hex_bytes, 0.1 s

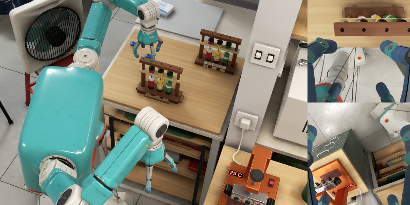R 18 1152 733, 0 100 0, 6 0 100, 126, tips 0 -73 123, 72 0 123, 0 72 123, -72 0 123. L 8 1316 1402, 0 100 0, 91 0 41, 76, tips 0 44 123, 45 0 123, 0 -45 123, -45 0 123. Base. Camera 2349, 2 76 65, 100 -3 0

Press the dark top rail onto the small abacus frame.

80080080080080080000080080080080080080080080080080080080081F7487C580080080064F800800800800800800800800800800800800800800800
